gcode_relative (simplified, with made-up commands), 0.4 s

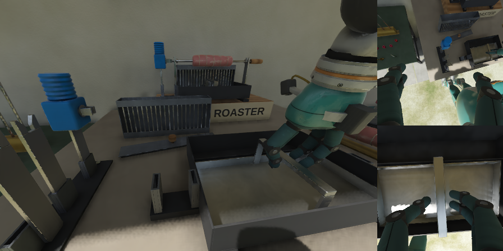R 405 -191 894, 22 -3 -98, 14 -99 6, 35, tips 0 -27 146, 12 26 146, -12 25 146. L 290 349 1264, 39 -19 -90, -15 -98 14, 126, tips 0 75 145, 12 -74 147, -12 -74 147. Base. Head 0 24. Camera 200 0 1056, 91 0 -41, 0 -100 0

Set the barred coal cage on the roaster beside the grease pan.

T1 G91 G1 X8.9 Y-2.9 Z41.2 A0.5 B-0.6 C2.0 S42.3
T1 M100 (thumb) 0.0 -4.5 -0.3
T1 M100 (index) 0.0 4.0 -0.1
T1 M100 (middle) 0.0 4.0 -0.1
